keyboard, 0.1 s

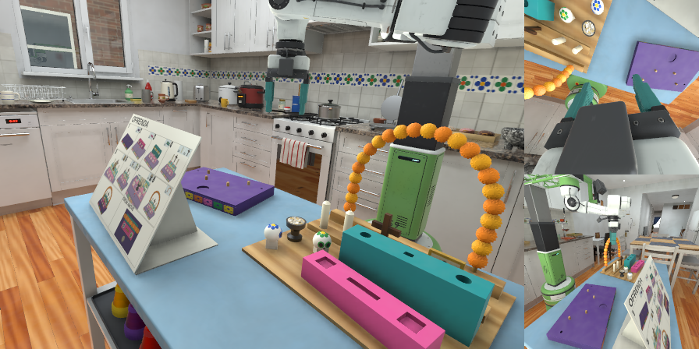R 62 57 740, 0 100 1, -97 0 25, 74. Base. Camera 375, 2 30 95, 100 -6 0

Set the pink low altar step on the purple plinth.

> d8 f10 s20 q4
